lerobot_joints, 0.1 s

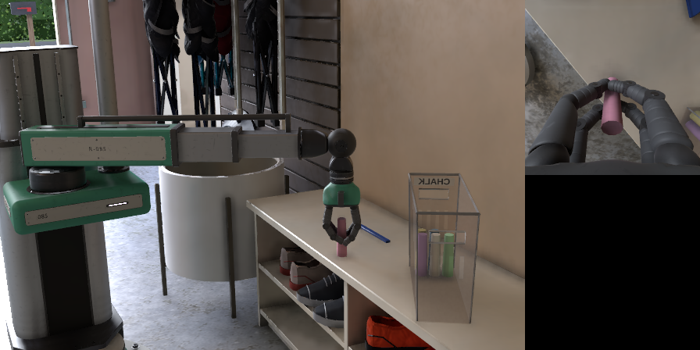R joints -56 131 131 0 -90 2, 461 618 49, 0 0 -100, 58 82 0, 0, tips 18 -9 147, 18 2 140, -18 9 147, -18 -2 141. Torso joints 420. Camera 1801 -251 632, -87 42 -25, 44 90 -3
{"j1.pos": -56.4, "j2.pos": 130.7, "j3.pos": 130.7, "j4.pos": -0.1, "j5.pos": -89.9, "j6.pos": 1.8, "grip.pos": 0, "thumb_x.pos": 18.4, "thumb_y.pos": -9.3, "thumb_z.pos": 147.0, "index_x.pos": 18.4, "index_y.pos": 1.5, "index_z.pos": 140.0, "middle_x.pos": -18.4, "middle_y.pos": 9.4, "middle_z.pos": 146.5, "ring_x.pos": -18.4, "ring_y.pos": -1.9, "ring_z.pos": 141.4, "t1.pos": 420.2}

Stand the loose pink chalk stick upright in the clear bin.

{"j1.pos": -56.4, "j2.pos": 130.7, "j3.pos": 130.7, "j4.pos": -0.1, "j5.pos": -89.9, "j6.pos": 1.8, "grip.pos": 0, "thumb_x.pos": 18.4, "thumb_y.pos": -6.2, "thumb_z.pos": 145.8, "index_x.pos": 18.4, "index_y.pos": -5.5, "index_z.pos": 136.1, "middle_x.pos": -18.4, "middle_y.pos": 4.0, "middle_z.pos": 144.8, "ring_x.pos": -18.4, "ring_y.pos": 2.5, "ring_z.pos": 139.2, "t1.pos": 434.4}
